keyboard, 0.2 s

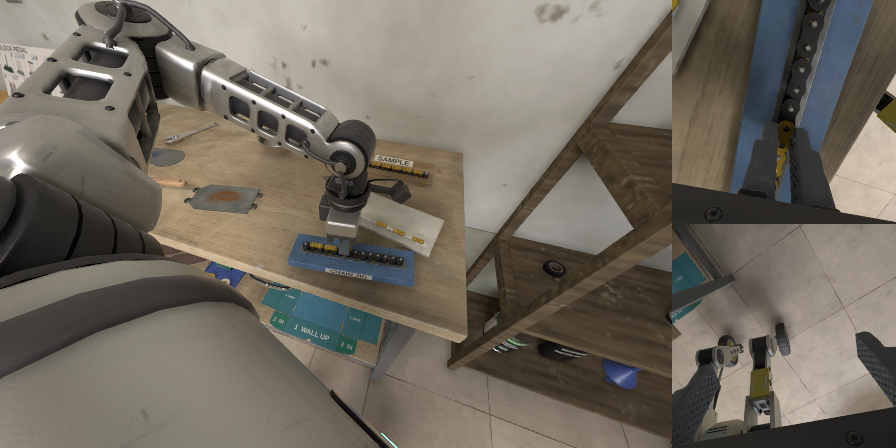R 426 192 6, 0 100 0, 78 0 -63, 110. L 18 375 285, 0 100 0, -20 0 -98, 11. Base. Head 39 48. Camera 428, 0 74 67, 100 0 0

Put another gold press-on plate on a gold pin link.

L> f2 x11
